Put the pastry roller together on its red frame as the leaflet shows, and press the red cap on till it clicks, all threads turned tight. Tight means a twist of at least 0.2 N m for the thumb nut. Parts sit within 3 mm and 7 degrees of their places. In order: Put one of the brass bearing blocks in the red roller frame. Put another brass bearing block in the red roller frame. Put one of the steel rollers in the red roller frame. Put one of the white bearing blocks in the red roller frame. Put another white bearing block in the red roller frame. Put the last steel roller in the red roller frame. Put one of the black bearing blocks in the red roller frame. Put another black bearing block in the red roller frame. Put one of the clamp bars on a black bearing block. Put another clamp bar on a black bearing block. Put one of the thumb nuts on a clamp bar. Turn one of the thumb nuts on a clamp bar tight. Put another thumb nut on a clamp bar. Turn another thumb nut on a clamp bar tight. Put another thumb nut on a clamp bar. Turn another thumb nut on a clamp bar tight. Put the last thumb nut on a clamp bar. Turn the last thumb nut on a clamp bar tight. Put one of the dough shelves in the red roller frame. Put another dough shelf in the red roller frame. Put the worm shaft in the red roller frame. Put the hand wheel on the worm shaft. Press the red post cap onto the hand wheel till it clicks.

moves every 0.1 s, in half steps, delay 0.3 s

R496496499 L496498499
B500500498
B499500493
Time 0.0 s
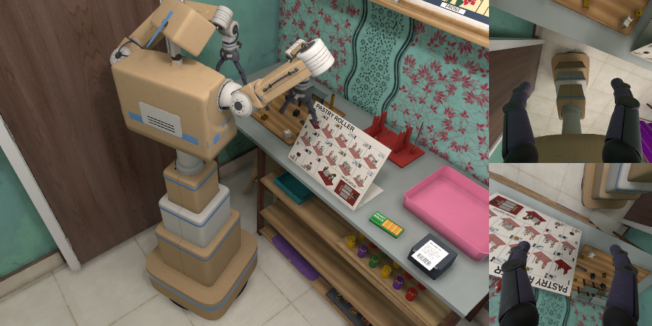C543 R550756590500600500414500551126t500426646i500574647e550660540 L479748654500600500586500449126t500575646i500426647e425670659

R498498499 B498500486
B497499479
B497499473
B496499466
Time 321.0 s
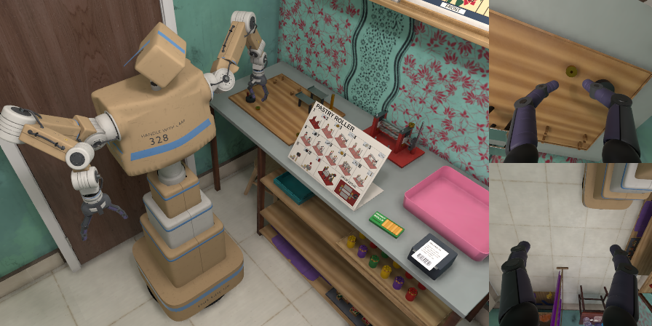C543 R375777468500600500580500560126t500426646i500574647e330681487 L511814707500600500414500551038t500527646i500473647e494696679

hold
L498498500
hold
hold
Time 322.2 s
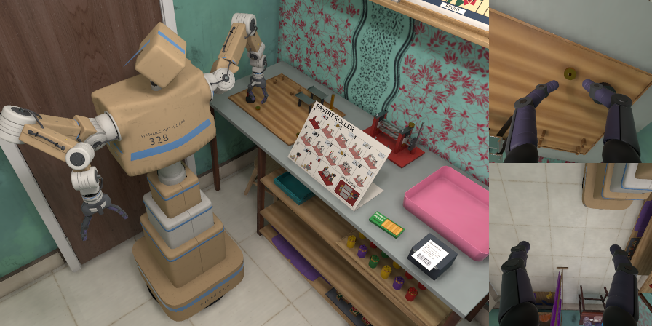C543 R375777468500600500580500560126t500426646i500574647e330681487 L511816707500600500414500550038t500527646i500473647e494698680

L500540500
L500536502
L498528500
L498518500
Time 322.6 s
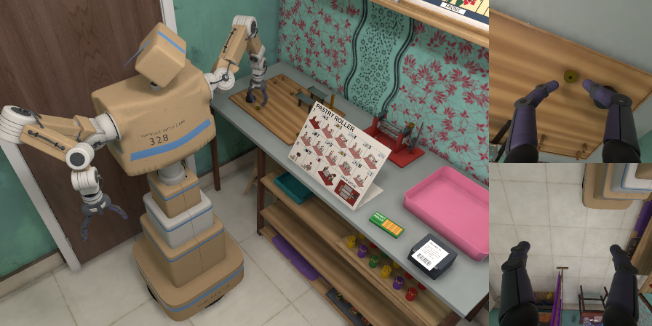C543 R375777468500600500580500560126t500426646i500574647e330681487 L511822707500600500414500550038t500527646i500473647e495703681

L498512498
L498508500
hold
hold
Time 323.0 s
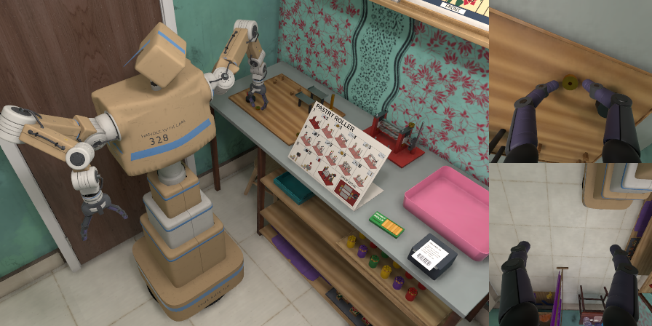C543 R376777468500600500580500560126t500426646i500574647e330681487 L511828707500600500414500550038t500527646i500473647e496707683

hold
L498498498500500502500t500489501i500512500
hold
L498498498t500495500i500505499
Lt500496498i500508497
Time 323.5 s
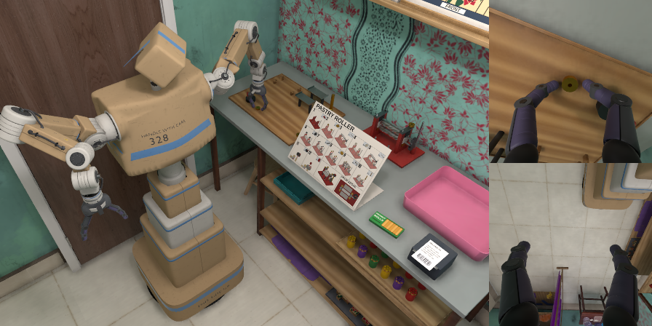C543 R375777468500600500580500560126t500426646i500574647e330681487 L511828707500600500414500550037t500527646i500473647e496708683

Lt500491496i500515494
L498494500t500487495i500521492
L498480500i500519493
L498462500t500487495i500519493
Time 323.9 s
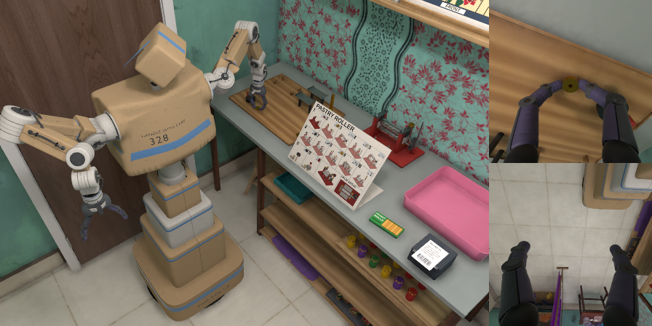C543 R376777468500600500580500560126t500426646i500574647e330681487 L511828707499600500414499550023t500520646i500481647e497708683

L498446500
L498438500
L498448500
L498462500
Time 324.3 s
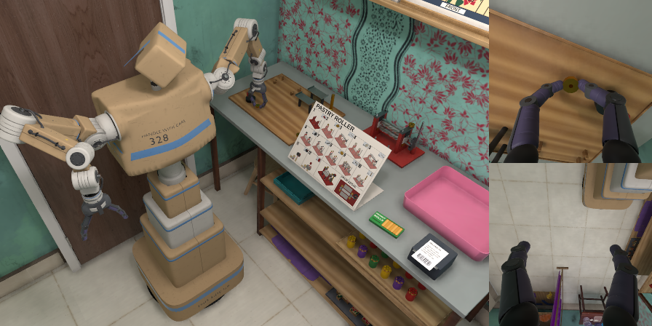C543 R376777469500600500580500560126t500426646i500574647e330681487 L511822707499600500414499550020t500519646i500482646e495702681

L498480500
L500492500
hold
hold
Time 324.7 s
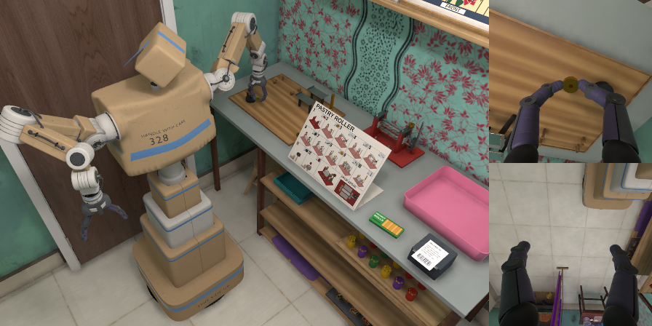C543 R375777468500600500580500560126t500426646i500574647e330681487 L511814707499600500414499550020t500519646i500482646e494696679

hold
B504502500
B512507500
B521511500
B529515500
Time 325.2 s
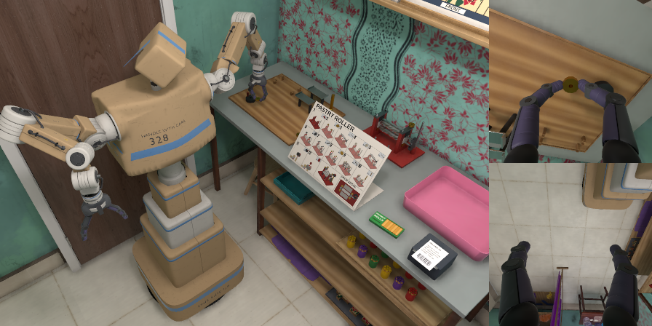C543 R376777468500600500580500560126t500426646i500574647e330681487 L511814707499600500414499550020t500519646i500482646e494696678

B536520499
B542523499
B546525500
B551527500
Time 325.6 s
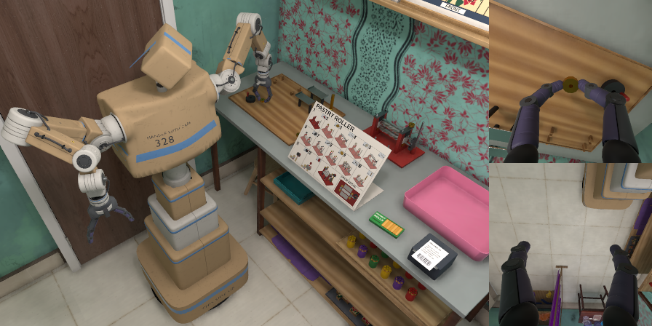C543 R386777464500600500580500560126t500426646i500574647e343681481 L521813702500600500414500550020t500519646i500482646e507696672

B552528499
B553529499
B551528500
B548526500
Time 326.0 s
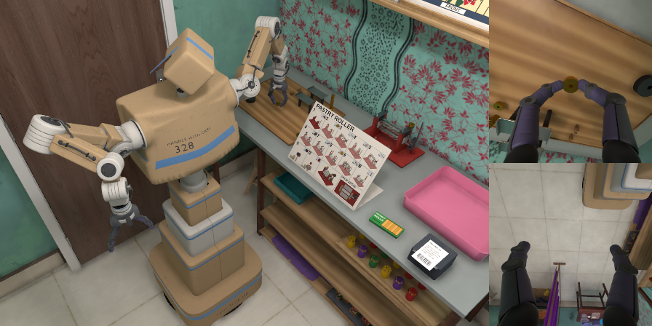C543 R407777454500600500580500560126t500426646i500574647e364681472 L543814692499600500414500551020t500519646i500482646e529696662

B544523499
B538520499
B530517500
B523512500
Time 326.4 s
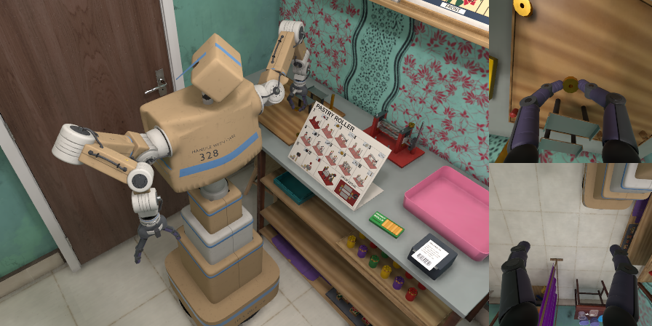C543 R430777444500600500580500560126t500426646i500574647e386681462 L566814681499600500414499551020t500519646i500482646e551696652

B515508500
B507504500
hold
hold
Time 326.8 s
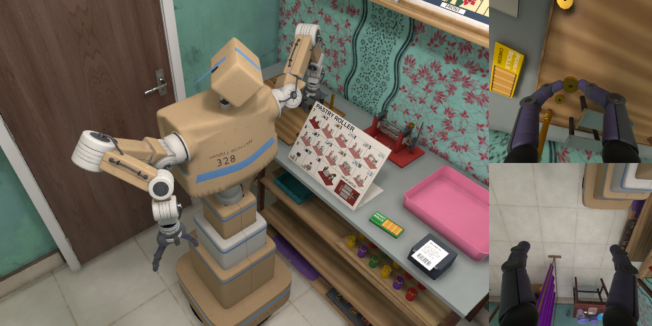C543 R441777439500600500580500560126t500426646i500574647e395681458 L578814676499600500414499551020t500519646i500482646e560696648

hold
hold
L519486491500488500500
L539474483500474500500
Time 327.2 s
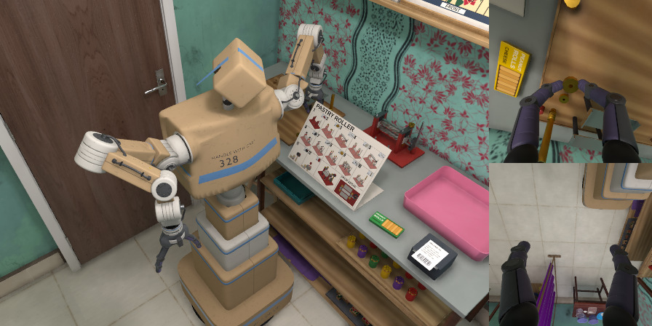C543 R442777438500600500580500560126t500426646i500574647e397681457 L579814675499600500414500551020t500519646i500482646e562696647

L568460471500458500500
L591450463500444498500
L608448458500434498500
L614450455500430500500
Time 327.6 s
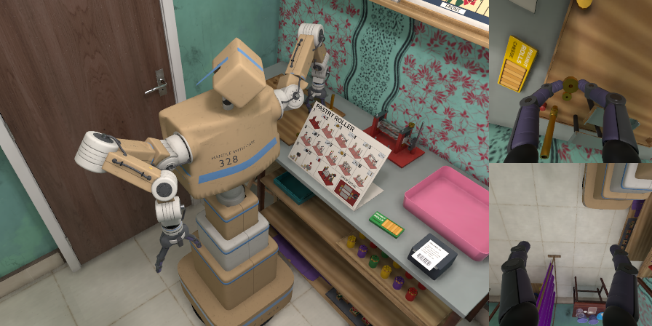C543 R443777438500600500580500560126t500426646i500574647e397681457 L585810673499600500408499539020t500519646i500482646e564693645

L614454453500428500500
L612456456500428498500
L614456457500428498500
L614454455500428498500
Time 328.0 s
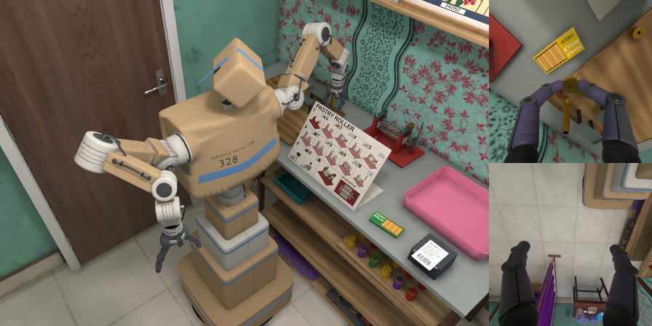C543 R443777438500600500580500560126t500426646i500574647e397681457 L609800663499600500400499491020t500519646i500482646e572692640

L610456456500432498500
L601458460500438498500e578548450
L583470468500448498500e574554446
L560484477500460498500e560548446
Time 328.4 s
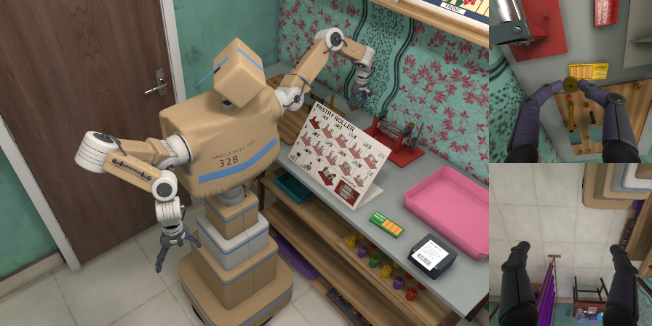C543 R443777438500600500580500560126t500426646i500574647e397681457 L631792655499600500415500447020t500519646i500482646e581696635

L537498487500476498500e541538461
L519510491500486498500e524528478
L506514496e511520493
L500514500e506518498
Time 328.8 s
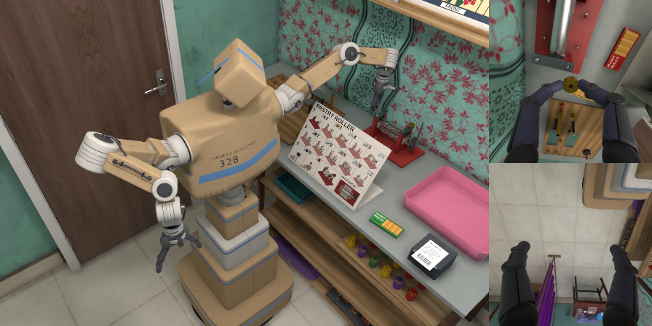C543 R443777438500600500580500560126t500426646i500574647e397681457 L650786647500600500445500417020t500519646i500482646e598708622

L498508502
L498504502
L496500500
L496498500
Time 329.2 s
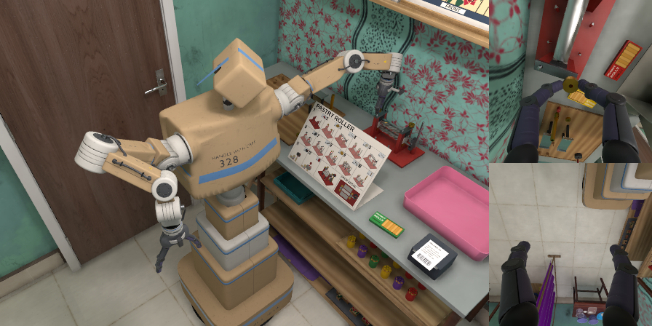C543 R443777438500600500580500560126t500426646i500574647e397681457 L652789646500600500448500414020t500519646i500482646e600712621

hold
hold
L496506502
L496516502
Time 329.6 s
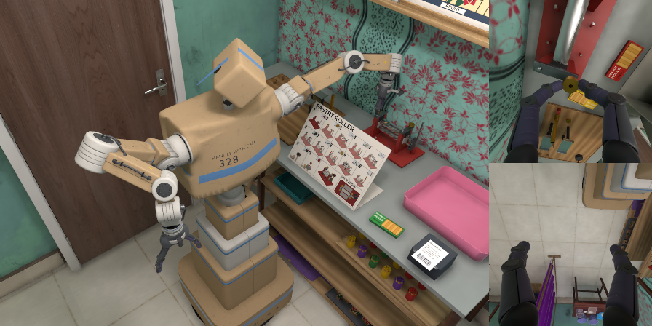C543 R443777438500600500580500560126t500426646i500574647e397681457 L652790646500600500448500415020t500519646i500482646e600712621

L496514500e506520496
L496510500e506518494
Le502508498
hold
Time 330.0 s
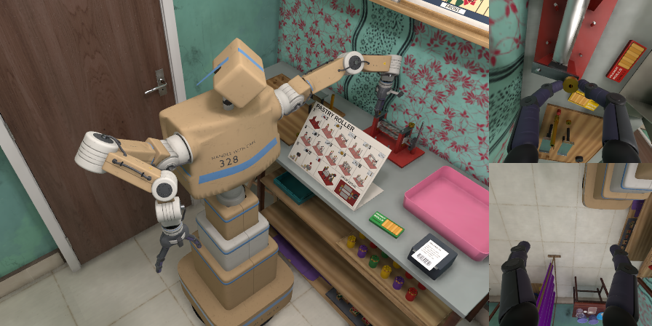C543 R443777438500600500580500560126t500426646i500574647e397681457 L652793646500600500448500415020t500519646i500482646e601714622

hold
hold
L496500502500532502500t500479490i500530485
L496498500500568502500t500468482i500544472
L496498500500594500500t500467481i500545469
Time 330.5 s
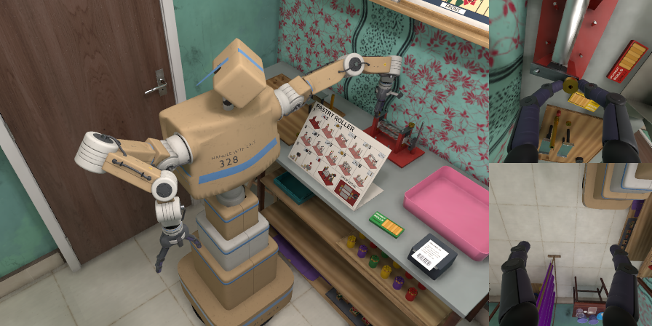C543 R443777438500600500580500560126t500426646i500574647e397681457 L652794646500600500448500415020t500519645i500482646e601715622

L496498502500610500500i500546469
L496498502500616500500
L498498500500612500500
L498498500500614500500
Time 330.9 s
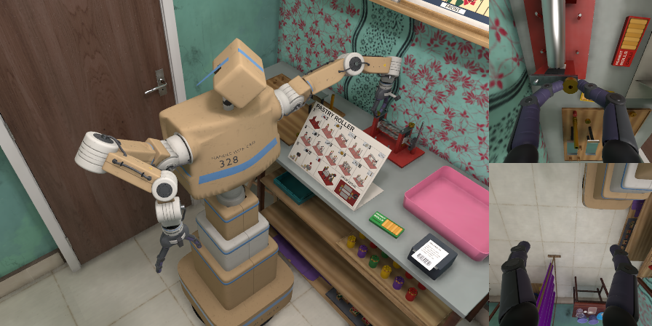C543 R443777438500600500580500560126t500426646i500574647e397681457 L652794646500600500412500453018t500518645i500483646e600712622

L498498500500616500500
L498498500500616500500
L498498500500614500500
L496498500500614500500
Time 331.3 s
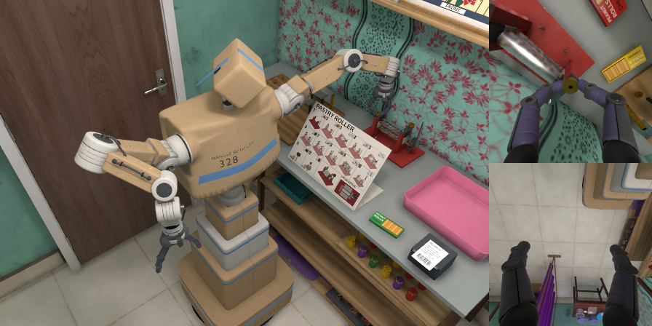C543 R443777438500600500580500560126t500426646i500574647e397681457 L652794646500600501407500536018t500518645i500483646e598708622

L498498500500616500500
L498498500500614500500
L498496500500616500500
L498498500500614500500
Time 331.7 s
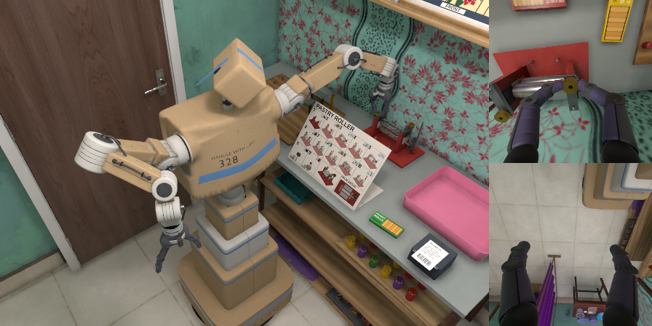C543 R443777438500600500580500560126t500426646i500574647e397681457 L652794646500600501466500594018t500518645i500483646e597705621

L498498500500616500500
L496496500500614500500
L496496500500614500500
L498498500500614500500e511508489
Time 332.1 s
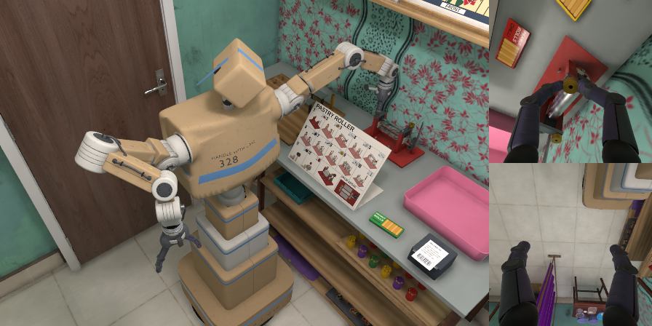C543 R443777438500600500580500560126t500426646i500574647e397681457 L652794647500600500540500592018t500518645i500483646e598704620

L498498500498614500500
L496496500498612500500
L496496500498614498500
L496498500500614498500
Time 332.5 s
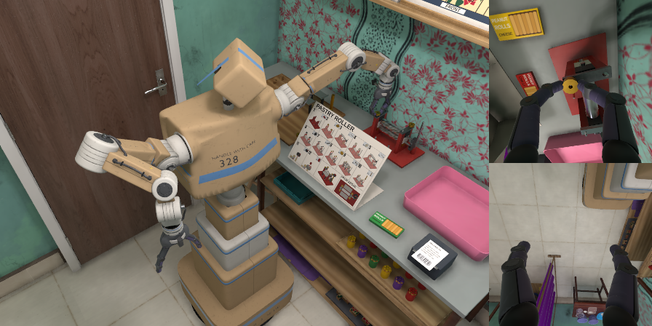C543 R443777438500600500580500560126t500426646i500574647e397681457 L652794647500600500598500519018t500518645i500483646e600705617

L496496500500614500500
L496496500500614500500e508532507
L496498500498612500500
L496496500498614500500
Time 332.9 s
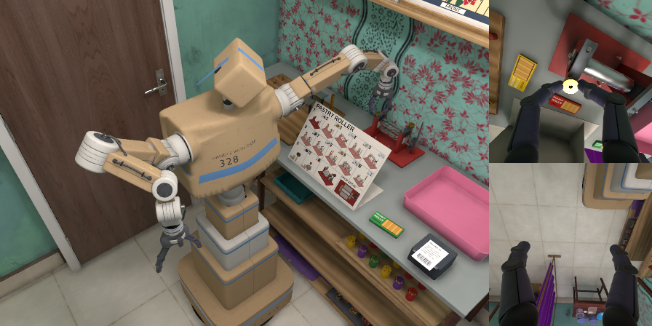C543 R443777438500600500580500560126t500426646i500574647e397681457 L652794647500600500579500439018t500518645i500483646e601707616

L496496500498614500500
L496498500500616500500
L496496500500612500500
L496496500500598500500e495522516
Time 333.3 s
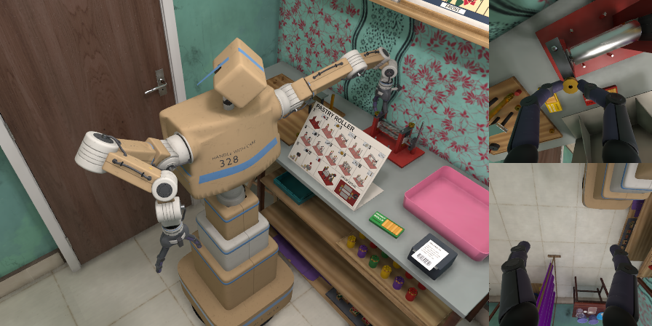C543 R443777438500600500580500560126t500426646i500574647e397681457 L652794647500600500517500401018t500518645i500483646e602713618

L496498500498580500500e499510508
L496496500498548500500
hold
L496496500500502500500
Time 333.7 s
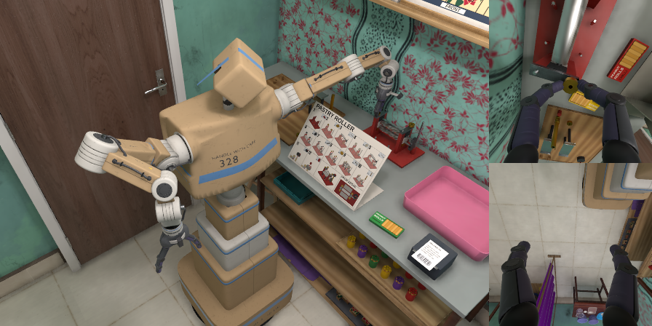C543 R443777438500600500580500560126t500426646i500574647e397681457 L652794646500600501440500420018t500518645i500483646e602718621

hold
hold
hold
hold
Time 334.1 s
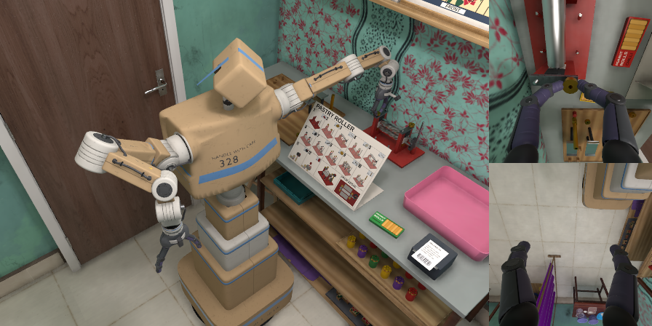C543 R443777438500600500580500560126t500426646i500574647e397681457 L652794646499600500424500435018t500518645i500483646e601719622

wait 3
L496496500500498500500t500482492i500526488
L496496500500496500500t500499500i500501500
L496496500500494500500t500502500i500498500
L496496500500490500500t500504500i500497500
L496498500500466500500
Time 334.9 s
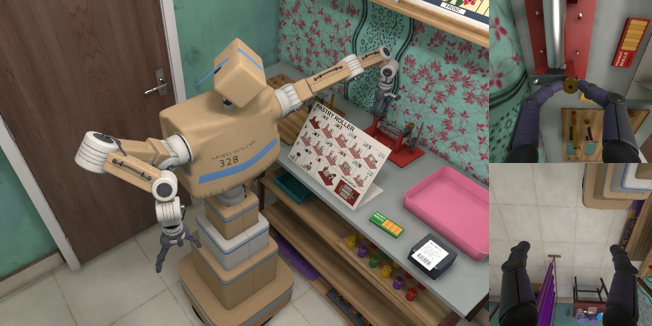C543 R443777438500600500580500560126t500426646i500574647e397681457 L652794646499600500425500434020t500518645i500482646e601719622

L496496500500436498500i500499500
L496496502500412498500t500499500
L496496502500396500500t500499500
L496496500500390500500i500499500
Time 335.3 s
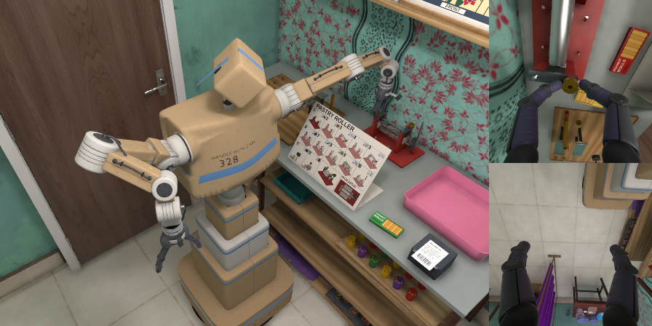C543 R443777438500600500580500560126t500426646i500574647e397681457 L652794646500600500445500417027t500522645i500479646e602716620

L496494500500392500500t500502501i500498500
L498494500500392500500
L498494502502388500500
L496496502502388500500t500501500i500499500
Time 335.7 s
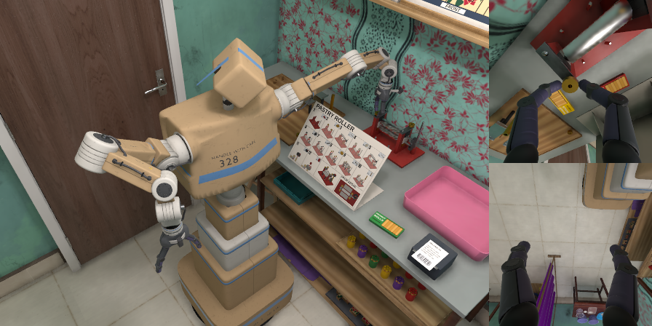C543 R443777438500600500580500560126t500426646i500574647e397681457 L652794646499600499511500401027t500521645i500478646e602712618

L496496500502390498500t500501500
L498496500502392498500t500501500
L498496500500390500500
L498496500500392500500
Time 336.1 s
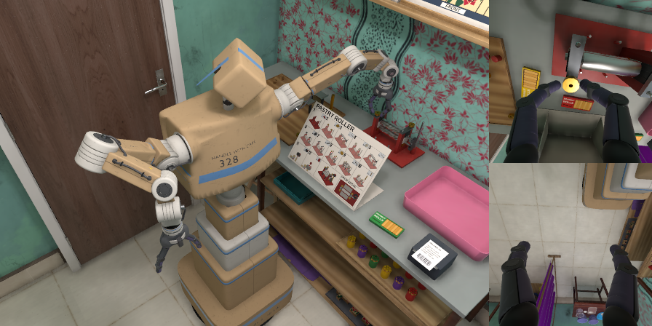C543 R443777438500600500580500560126t500426646i500574647e397681457 L652794646500600499581500441030t500523646i500477646e601707617

L496496500500390500500
L496494500502390500500
L496494502502390500500
L498496502500392500500
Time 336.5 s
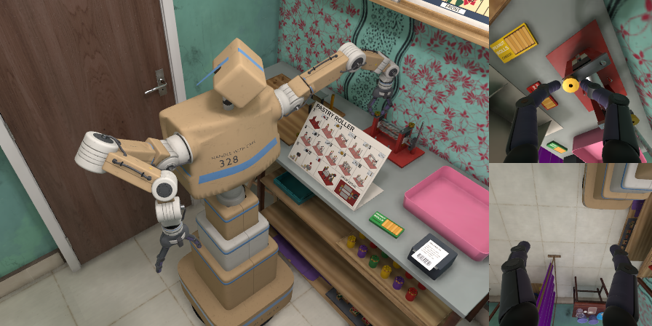C543 R443777438500600500580500560126t500426646i500574647e397681457 L652794646500600499598500518031t500524646i500476646e599704618

L498498500500388500500
L498496500500388500500
L498494500500390500500
L496496500500390500500
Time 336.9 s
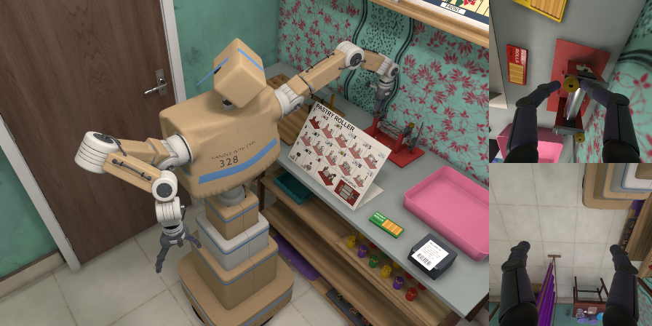C543 R443777438500600500580500560126t500426646i500574647e397681457 L652794646501600500553500585031t500524646i500476646e598703620

L496498500500390500500
L498496502500388500500
L496496502500388502500
L496496500500392502500
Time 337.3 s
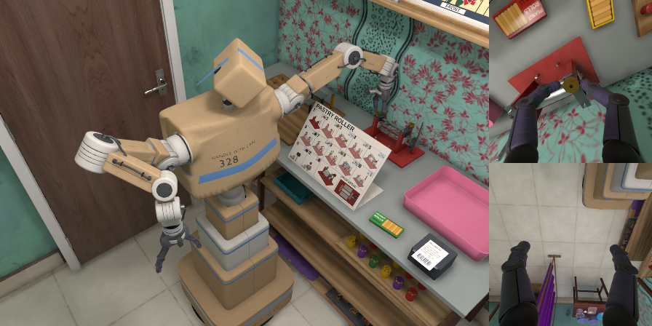C543 R443777438500600500580500560126t500426646i500574647e397681457 L652793646501600500474500596031t500524646i500476646e597704622

L496496500500392500500e506514498
L496496500500406500500
L496496500500420500500
L496498502500452500500
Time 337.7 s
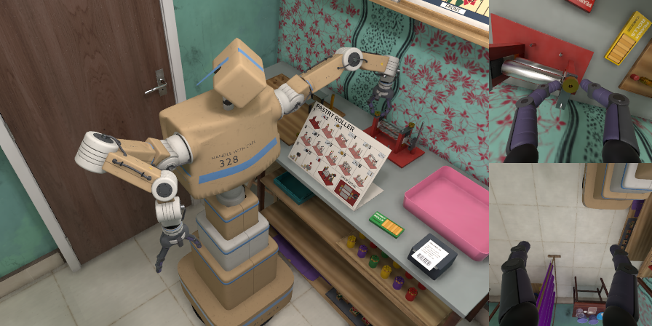C543 R443777438500600500580500560126t500426646i500574647e397681457 L652793646500600500411500546031t500524646i500476646e598708623

hold
hold
L496496500
Lt500495500i500505500
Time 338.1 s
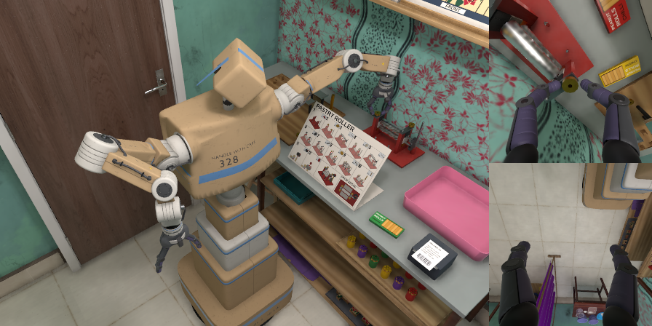C543 R443777438500600500580500560126t500426646i500574647e397681457 L652793646500600500400500499031t500524646i500476646e599711623

L496496500500502500500
L496496500500508500500t500495500
L498496500500536500500t500497499i500505499
L498496500500568500500t500486494i500522491
L496496502500592500500t500476488i500535481
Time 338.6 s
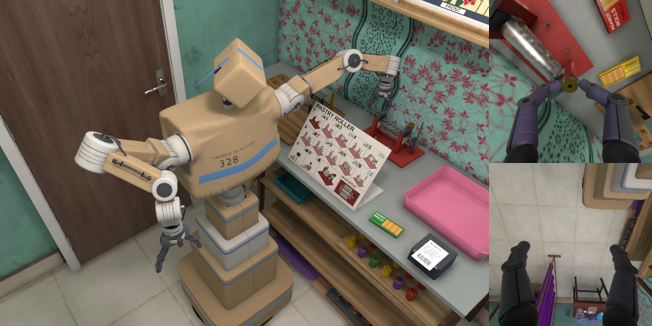C543 R443777438500600500580500560126t500426646i500574647e397681457 L652793646500600500400500501024t500520646i500479647e599711623

L496496502500606498500t500475487i500535480
L498494502500614498500t500476489i500534482
L498494500500614500500
L498494500500616500500t500476489i500534482
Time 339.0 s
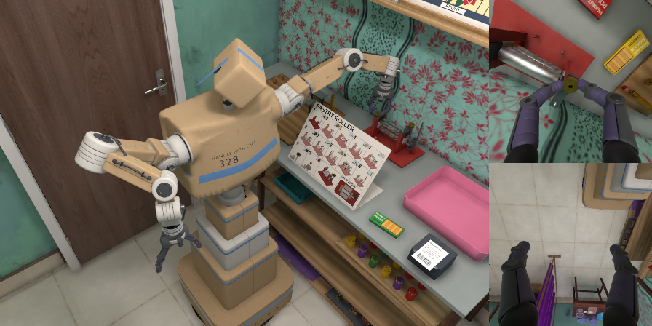C543 R443777438500600500580500560126t500426646i500574647e397681457 L652793646499600500410499543019t500518645i500482646e598709622

L498494500500614500500
L498494500500614498500
L498494500500614498500t500477489i500532483
L498494498500612500500
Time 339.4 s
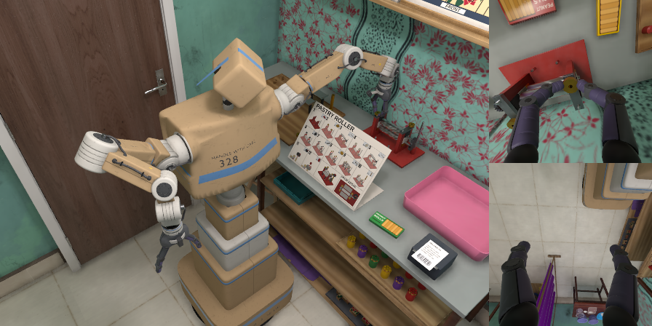C543 R443777438500600500580500560126t500426646i500574647e397681457 L652793646500600500484500599018t500518645i500483645e597704621

L498494498500614500500t500478490i500531484
L498494498498614500500
L496494498498614500500
L496496498500616500500
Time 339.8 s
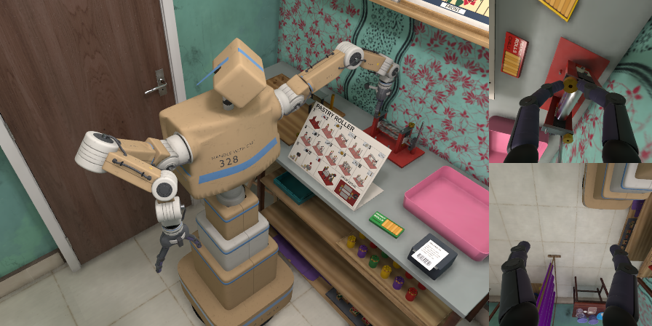C543 R443777438500600500580500560126t500426646i500574647e397681457 L652793647500600501564500577019t500518645i500483645e598703619

L496496498500616500500
L496494498498612500500i500530485
L496496498498612500500e510520497
L496496498498614500500
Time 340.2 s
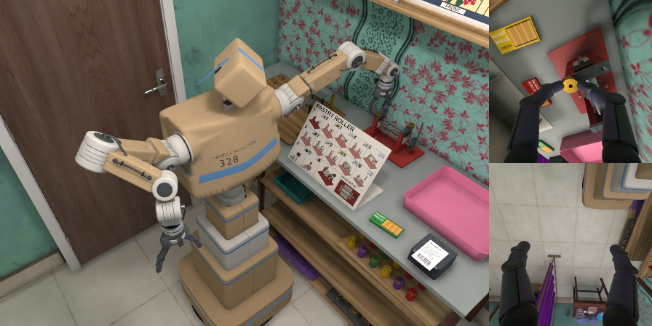C543 R443777438500600500580500560126t500426646i500574647e397682457 L652794647500600500600500502019t500518645i500483646e599703617

L494494498500614500500
L494496498498616500500t500480491i500530485
L494496498498614500500
L494496500498616500500t500481492i500529486
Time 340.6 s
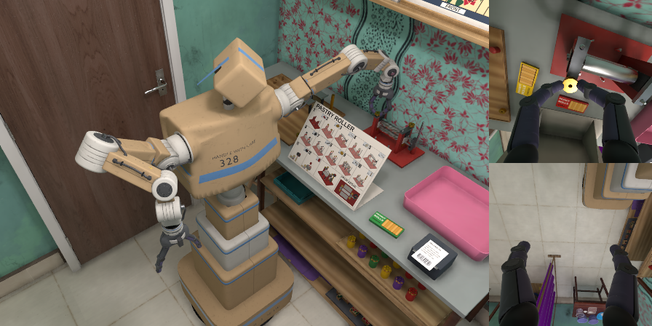C543 R443777438500600500580500560126t500426646i500574647e397681457 L652794647500600500576500435019t500517645i500482646e601706616

L494496500500612500500t500482492i500528487
L494496500500612500500i500527487
L494496500498614500500t500483493i500527488
L494496502498614500500t500484493i500526488e496530524
